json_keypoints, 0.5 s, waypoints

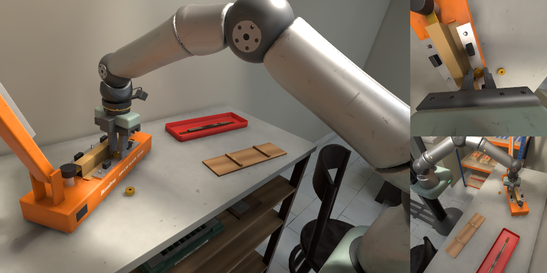R 672 191 83, 0 0 -100, -94 -33 0, 22. Base. Camera 107 484 465, 59 -67 -45, -70 -71 13
{"arm": {"points": [671.6, 191.6, 203.1, 691.5, 198.3, 83.0, 651.7, 184.4, 83.1]}, "base": [0.0, 0.0, 0.000]}

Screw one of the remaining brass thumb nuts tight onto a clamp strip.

{"arm": {"points": [671.7, 191.5, 203.1, 698.4, 201.0, 83.0, 644.7, 181.4, 83.1]}, "base": [-0.5, 0.0, 0.000]}
